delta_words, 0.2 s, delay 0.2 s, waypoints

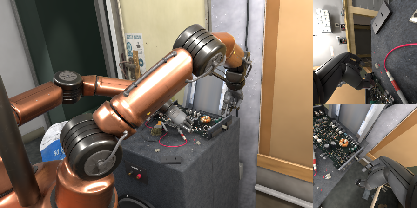R 213 449 924, -42 90 -13, 61 39 69, 17, tips 12 18 105, 12 60 106, 6 36 62, -8 34 55. L 71 524 941, 53 81 25, -46 3 88, 17, tips 14 -19 90, 14 -60 91, 6 -37 63, -8 -34 55. Camera 579, -4 39 92, 99 10 0

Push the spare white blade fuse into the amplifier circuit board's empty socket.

R left 16 down 4 away 1 tipaway 3 ccw 10 tipright 3 open 1t500500500i500500500m500499499r500500500 L left 49 up 13 away 30 tipnear 6 ccw 15 tipleft 1 open 1t500500500i500500500m500500500r500500500
